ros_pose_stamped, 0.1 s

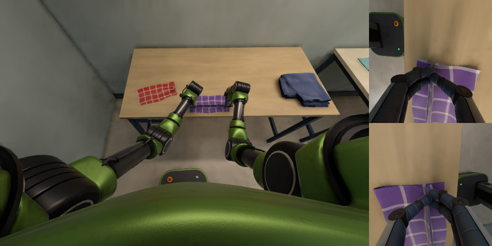R 589 -349 853, -12 1 -99, -99 2 12, 0, tips 0 -8 146, 12 5 147, -12 5 147. L 603 -98 853, -12 0 -99, 99 -4 -12, 0, tips 0 7 145, 12 -6 146, -12 -6 146. Base. Camera 96 -7 1661, 42 -3 -91, -8 -100 0
right_pose: {position: {x: 0.5894, y: -0.3488, z: 0.8529}, orientation: {x: 0.699, y: -0.713, z: -0.044, w: 0.039}}
right_gripper: {position: 0.0000}
right_thumb: {thumb_x: 0.0000, thumb_y: -0.0084, thumb_z: 0.1455}
right_index: {index_x: 0.0115, index_y: 0.0052, index_z: 0.1467}
right_middle: {middle_x: -0.0115, middle_y: 0.0047, middle_z: 0.1473}
left_pose: {position: {x: 0.6033, y: -0.0983, z: 0.8532}, orientation: {x: -0.719, y: -0.693, z: 0.043, w: 0.041}}
left_gripper: {position: 0.0000}
left_thumb: {thumb_x: 0.0000, thumb_y: 0.0066, thumb_z: 0.1446}
left_index: {index_x: 0.0115, index_y: -0.0061, index_z: 0.1457}
left_middle: {middle_x: -0.0115, middle_y: -0.0064, middle_z: 0.1462}
base: {forward: 0.0000, left: 0.0000, turn_left: 0.000}

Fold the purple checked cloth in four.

right_pose: {position: {x: 0.5931, y: -0.3499, z: 0.8418}, orientation: {x: 0.700, y: -0.714, z: -0.019, w: 0.016}}
right_thumb: {thumb_x: 0.0000, thumb_y: 0.0041, thumb_z: 0.1398}
right_index: {index_x: 0.0115, index_y: -0.0036, index_z: 0.1427}
right_middle: {middle_x: -0.0115, middle_y: -0.0067, middle_z: 0.1422}
left_pose: {position: {x: 0.6072, y: -0.0984, z: 0.8412}, orientation: {x: -0.720, y: -0.694, z: 0.020, w: 0.016}}
left_gripper: {position: 0.0005}
left_thumb: {thumb_x: 0.0000, thumb_y: -0.0041, thumb_z: 0.1395}
left_index: {index_x: 0.0115, index_y: 0.0018, index_z: 0.1423}
left_middle: {middle_x: -0.0115, middle_y: 0.0022, middle_z: 0.1425}
base: {forward: 0.0002, left: 0.0002, turn_left: 0.000}
